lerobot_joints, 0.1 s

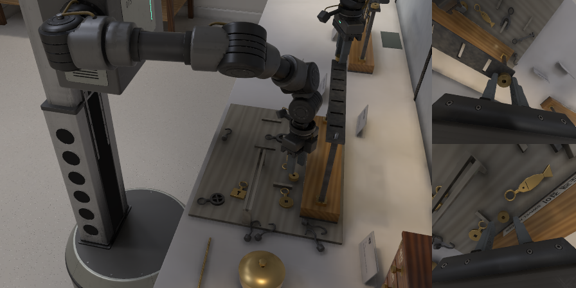R joints 94 -3 -135 67 -48 20 -164, 598 -82 805, 0 0 -100, 51 86 0, 40. L joints 109 -1 -134 41 -75 45 151, 681 172 1035, 0 0 -100, -33 94 0, 27. Torso joints 728. Base. Camera 578 -1038 1647, -17 75 -64, 97 23 1
{"right_j1.pos": 94.4, "right_j2.pos": -2.6, "right_j3.pos": -135.3, "right_j4.pos": 66.9, "right_j5.pos": -48.3, "right_j6.pos": 20.3, "right_j7.pos": -164.1, "right_grip.pos": 36, "left_j1.pos": 109.4, "left_j2.pos": -1.3, "left_j3.pos": -133.7, "left_j4.pos": 41.5, "left_j5.pos": -74.6, "left_j6.pos": 45.2, "left_j7.pos": 150.7, "left_grip.pos": 25, "t1.pos": 727.7, "forward.pos": 0.0, "left.pos": 0.0, "turn_left.pos": 0.0}

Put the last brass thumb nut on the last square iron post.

{"right_j1.pos": 92.5, "right_j2.pos": -3.1, "right_j3.pos": -136.1, "right_j4.pos": 64.9, "right_j5.pos": -47.5, "right_j6.pos": 20.2, "right_j7.pos": -164.7, "right_grip.pos": 36, "left_j1.pos": 109.0, "left_j2.pos": -1.6, "left_j3.pos": -134.2, "left_j4.pos": 41.0, "left_j5.pos": -74.4, "left_j6.pos": 45.6, "left_j7.pos": 150.6, "left_grip.pos": 0, "t1.pos": 727.5, "forward.pos": 0.1, "left.pos": 0.0, "turn_left.pos": 0.0}
